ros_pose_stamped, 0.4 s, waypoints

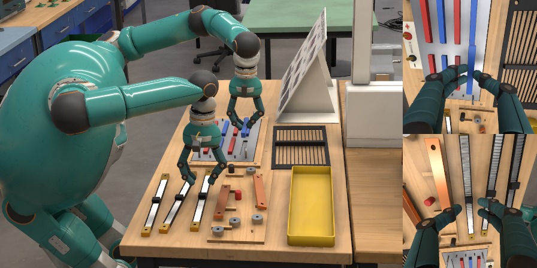R 417 -394 61, -7 1 -100, -100 6 7, 28, tips 0 -24 145, 12 22 147, -12 22 147. L 514 -78 72, -6 9 -99, 100 -8 -6, 6, tips 0 13 144, 12 -10 146, -12 -11 146. Base. Camera 576 -1830 779, -10 92 -39, 100 8 -6
right_pose: {position: {x: 0.4173, y: -0.3939, z: 0.0611}, orientation: {x: 0.686, y: -0.727, z: -0.029, w: 0.022}}
right_gripper: {position: 0.0284}
right_thumb: {thumb_x: 0.0000, thumb_y: -0.0236, thumb_z: 0.1454}
right_index: {index_x: 0.0115, index_y: 0.0219, index_z: 0.1468}
right_middle: {middle_x: -0.0115, middle_y: 0.0219, middle_z: 0.1468}
left_pose: {position: {x: 0.5139, y: -0.0784, z: 0.0721}, orientation: {x: -0.733, y: -0.678, z: -0.009, w: 0.052}}
left_gripper: {position: 0.0064}
left_thumb: {thumb_x: 0.0000, thumb_y: 0.0131, thumb_z: 0.1445}
left_index: {index_x: 0.0115, index_y: -0.0104, index_z: 0.1462}
left_middle: {middle_x: -0.0115, middle_y: -0.0105, middle_z: 0.1462}
base: {forward: 0.0000, left: 0.0000, turn_left: 0.000}

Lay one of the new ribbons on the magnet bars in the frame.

right_pose: {position: {x: 0.4172, y: -0.3937, z: 0.0615}, orientation: {x: 0.686, y: -0.727, z: -0.029, w: 0.021}}
right_gripper: {position: 0.0290}
right_thumb: {thumb_x: 0.0000, thumb_y: -0.0239, thumb_z: 0.1454}
right_index: {index_x: 0.0115, index_y: 0.0223, index_z: 0.1469}
right_middle: {middle_x: -0.0115, middle_y: 0.0223, middle_z: 0.1469}
left_pose: {position: {x: 0.5114, y: -0.1043, z: 0.0447}, orientation: {x: -0.732, y: -0.679, z: -0.009, w: 0.048}}
left_gripper: {position: 0.0000}
left_thumb: {thumb_x: 0.0000, thumb_y: -0.0028, thumb_z: 0.1366}
left_index: {index_x: 0.0115, index_y: 0.0018, index_z: 0.1409}
left_middle: {middle_x: -0.0115, middle_y: 0.0024, middle_z: 0.1409}
base: {forward: 0.0001, left: 0.0000, turn_left: 0.000}
